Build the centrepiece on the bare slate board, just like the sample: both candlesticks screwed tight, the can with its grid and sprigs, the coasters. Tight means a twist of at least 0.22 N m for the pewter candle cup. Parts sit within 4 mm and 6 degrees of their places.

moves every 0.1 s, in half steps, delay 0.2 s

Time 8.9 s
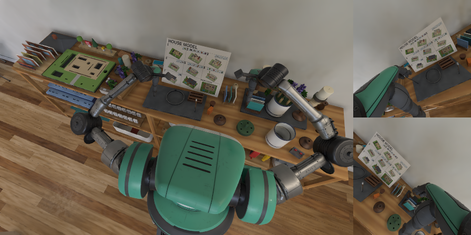C561 R581655373500600499519501598096t515488623i521606624m504606625r487607622l472604602e635645301 L478671394500600500481500402096t515512623i521394624m504394625r488393622l472396602e406664337

hold
R500498500 L500498500
R499496498e498506505 L499496498e503506505
Re498512508 Le507516512
Re496520514 Le508524518
Re495524516 Le510526522
Re495526519 Le512530525
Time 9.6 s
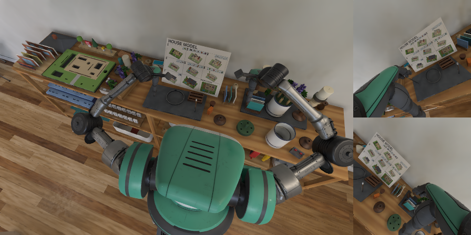C561 R581655373500600499519501598096t515488623i521606624m504606625r487607622l472604602e635646301 L478671394500600500481500402096t515512623i521394624m504394625r488393622l472396602e407666338

Re495524519 Le515530526
R499498498e495524519 L501498497e515528526
Re494522517 Le513522523
R502502499e494520515 L500502500e510520517
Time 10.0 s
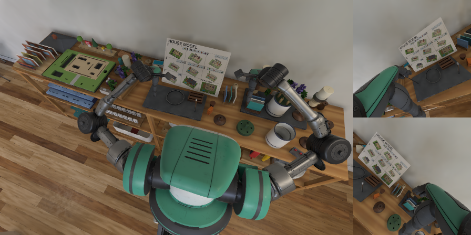C561 R581655373500600499519501598096t515488623i521606624m504606625r487607622l472604602e634651305 L478671394500600499481499402096t515512623i521394624m504394625r488393622l472396602e409672343

Re496512509 Le507514512
hold
hold
R499498498
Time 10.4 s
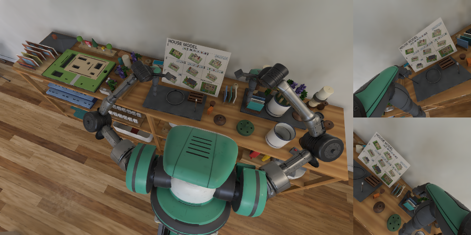C561 R581655373500600499519501598096t515488623i521606624m504606625r487607622l472604602e633655308 L478671395500600500481500402096t515512623i521394624m504394625r488393622l472396602e411676347

hold
hold
hold
R498502501
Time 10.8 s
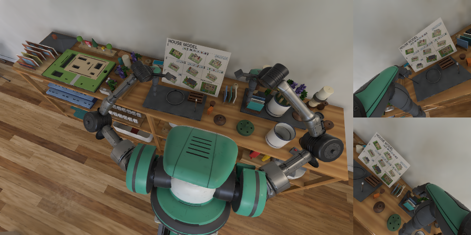C561 R581655373500600499519501598096t515488623i521606624m504606625r487607622l472604602e632655308 L478671394500600500481500402096t515512623i521394624m504394625r488393622l472396602e411676347

R491504500500498504500
R483506503499498510500
R475510505500496516500e503502496
R465512508498494522500e503500494
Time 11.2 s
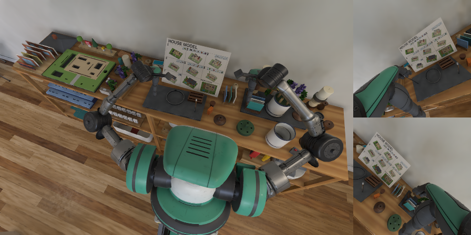C561 R580655373499600499518501598096t515488623i521606624m504606625r487607622l472604602e632655308 L478671394500600500481500402096t515512623i521394624m504394625r488393622l472396602e411676347

R458514507497494527500e505502493
R448512506496494534500e505502493
R440512504496496541500e507506492
R433508503493496548500e507506492
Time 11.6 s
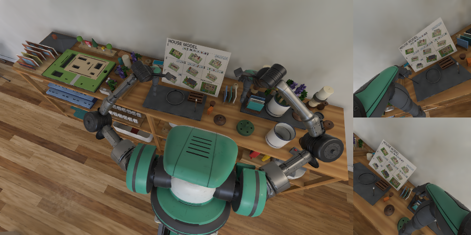C561 R573658375484599497515505599096t515488623i521606624m504606625r487607622l472604602e633655308 L478671394500600500481500402096t515512623i521394624m504394625r488393622l472396602e411676347

R428504502488498555500e506502490
R428494502484502562500e508504489
R427484500481506568500e508508491
R430474503478508575500e509508488
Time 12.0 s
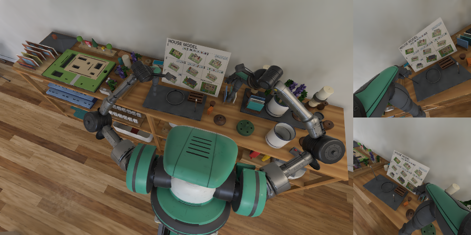C561 R558659376453588491509514599096t515488623i521606624m504606625r487607622l472604602e634656306 L478671394500600500481500402096t515512623i521394624m504394625r488393622l472396602e411676347

R438462508473512582500e510508485
R452452516467518588500e510510485
R470440528462524591500e510510485
R493434541457528595500e510512485
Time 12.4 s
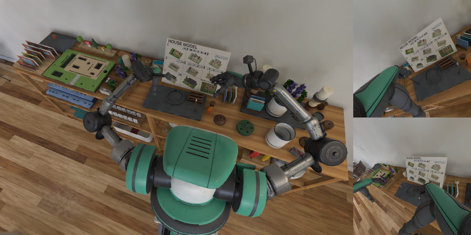C561 R542653376415551484502533595096t515488623i521606624m504606625r487607622l472604602e636657304 L478671394500600500481500402096t515512623i521394624m504394625r488393622l472396602e411676347

R517432555452532598500e510512485
R542438570449538600500e510512485
R560448578445540602500e508510489
R569466581442540604500e504508495
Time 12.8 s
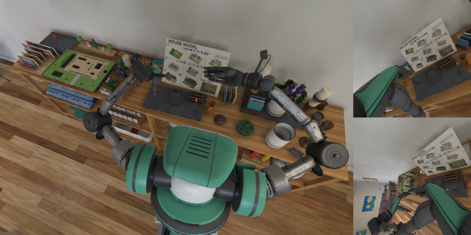C561 R538637385401484498489557581096t515488623i521606624m504606625r487607622l472604602e637659301 L478671394500600500481500402096t515512623i521394624m504394625r488393622l472396602e411676347

R577486580437538604500
R586514580434540604500
R599544577435544601500e499500503
R607576568435550596500
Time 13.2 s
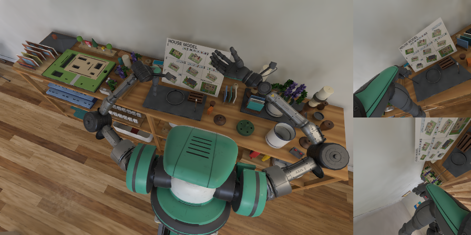C561 R554627403441430541461569561096t515488623i521606624m504606625r487607622l472604602e638661300 L478671394500600500481500402096t515512623i521394624m504394625r488393622l472396602e411676347

R610610553435554592500
R607630531436558586500e499498503
R603646508437560584500e496494505
R601640487439564592500
